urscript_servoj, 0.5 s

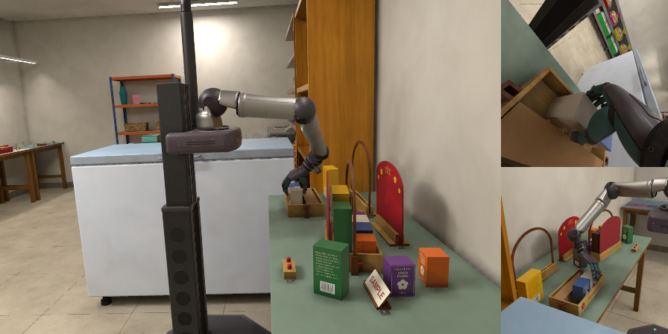R joints 6 97 56 75 139 -64 35, 382 292 93, -3 35 -94, -100 -7 1, 69, tips 15 5 125, 21 89 125, 4 89 126, -13 89 122, -27 89 109. Torso joints 897. Base. Camera 330 -1430 523, -9 98 -17, 100 8 -5
servoj([0.0971, 1.6953, 0.9834, 1.3110, 2.4338, -1.1150, 0.6112])
rq_move(71)
set_thumb([0.015, 0.005, 0.125])
set_index([0.021, 0.089, 0.125])
set_middle([0.004, 0.089, 0.126])
set_ring([-0.013, 0.089, 0.122])
set_little([-0.027, 0.089, 0.109])
set_torso([0.897])
set_base([0.000, 0.000, 0.0000])

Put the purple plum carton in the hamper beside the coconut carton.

servoj([0.1339, 1.6227, 1.0101, 1.3922, 2.4536, -1.1238, 0.6600])
rq_move(69)
set_thumb([0.015, 0.004, 0.125])
set_middle([0.004, 0.090, 0.126])
set_ring([-0.013, 0.090, 0.122])
set_little([-0.027, 0.091, 0.108])
